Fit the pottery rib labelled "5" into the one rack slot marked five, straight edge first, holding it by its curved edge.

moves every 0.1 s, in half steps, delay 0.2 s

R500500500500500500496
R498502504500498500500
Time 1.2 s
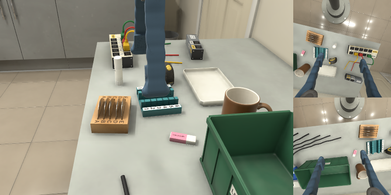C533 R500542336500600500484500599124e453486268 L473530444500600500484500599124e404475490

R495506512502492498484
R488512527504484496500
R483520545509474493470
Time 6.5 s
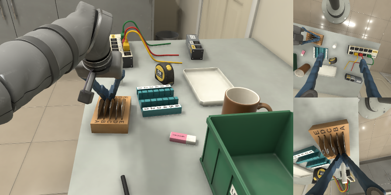C533 R474591395500587550400500501000e441530286 L473530444500600500484500599124e404475490

R500454500
R500436500
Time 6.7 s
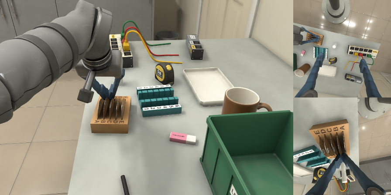C533 R474589395501587550400500501000e441530286 L473530444500600500484500599124e404475490

R508422503
R535420516500494500500
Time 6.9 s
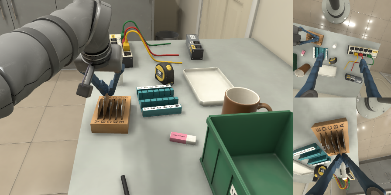C533 R474585395501587550400500501000e442528285 L473530444500600500484500599124e404475490

R564434532500490502500e543470551
R593458546500486502500
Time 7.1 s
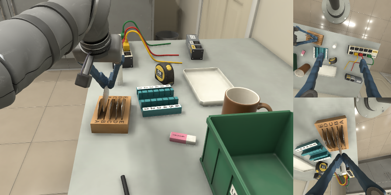C533 R475578396501587550400501501000e445525285 L473530444500600500484500599124e404475490

R608480556500484500500
R616494560500484498500
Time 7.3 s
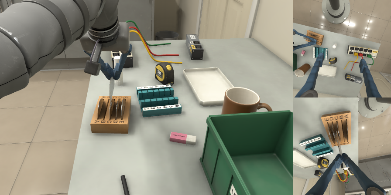C533 R482574399498587550400500497000e448523291 L473530444500600500484500599124e404475490

R620502560500486498500
R618514560500486498500
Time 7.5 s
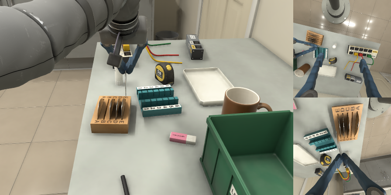C533 R491573403495587550400499492000e451521299 L473530444500600500484500599124e404475490

R612526556500486498500
R589546544500488498500
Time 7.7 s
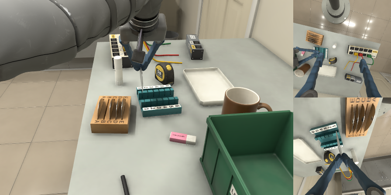C533 R500574408493587550401499488000e454519309 L473530444500600500484500599124e404475490

R560558530
R533558516498496496500
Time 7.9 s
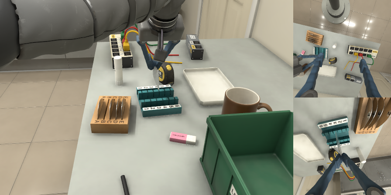C533 R508576412490586550401498484000e456517320 L473530444500600500484500599124e404475490

R516548507
R508530503
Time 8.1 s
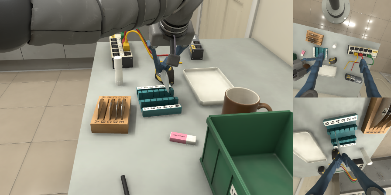C533 R511581414490586549402499482000e455516327 L473530444500600500484500599124e404475490

hold
hold
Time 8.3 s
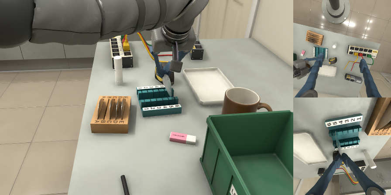C533 R512584415491587549402500482000e455517329 L473530444500600500484500599124e404475490

hold
hold
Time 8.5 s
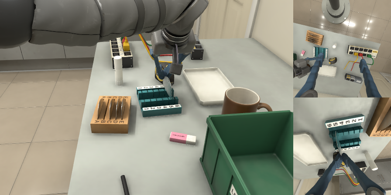C533 R512585414491587549402500482000e455517329 L473530444500600500484500599124e404475490

R500502500
R500506500500504500500
R500510500502506500500
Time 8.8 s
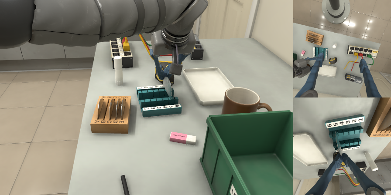C533 R512585415491587549402500482000e455517329 L473530444500600500484500599124e404475490

R500510500
R500512500
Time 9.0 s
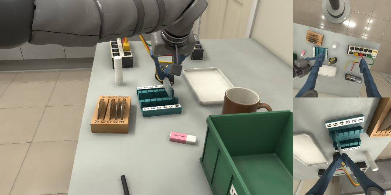C533 R512585415492587549401500483000e455517329 L473530444500600500484500599124e404475490

R500512500
R500514500
